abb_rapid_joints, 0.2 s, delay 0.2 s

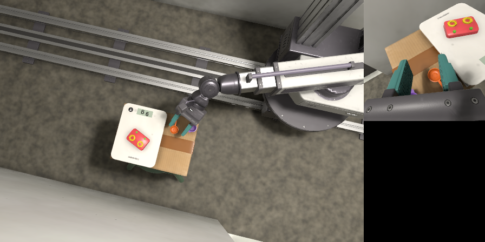R joints 70 40 40 57 -50 112, 362 -523 489, 82 -39 -41, -43 -90 0, 46. Torso joints 94. Base. Camera 524 -472 1665, -16 -4 -99, -22 97 0
MoveAbsJ [70.3,39.6,39.6,57.3,-49.7,112.4], vmax, fine, tool0;
g_MoveTo 45.7;
Set_torso [94.0];
Set_base [0.0,0.0,0.0];

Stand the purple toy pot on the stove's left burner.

MoveAbsJ [70.3,13.8,13.8,50.3,-52.4,116.6], vmax, fine, tool0;
Set_torso [95.3];
